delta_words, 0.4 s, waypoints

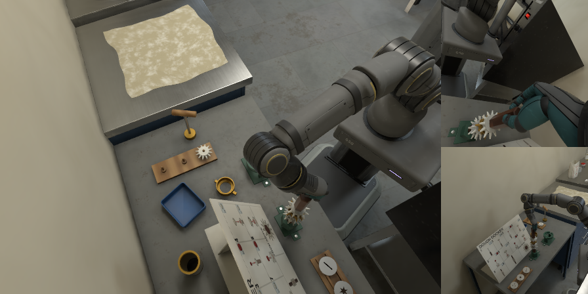R 162 625 202, 0 100 0, 97 0 -23, 5, tips 14 27 104, 13 52 104, 5 38 53. Camera 888, -5 88 47, 100 5 0

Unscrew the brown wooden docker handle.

R up 1 near 2 ccw 14 open 2t500498500i500502500m500500500
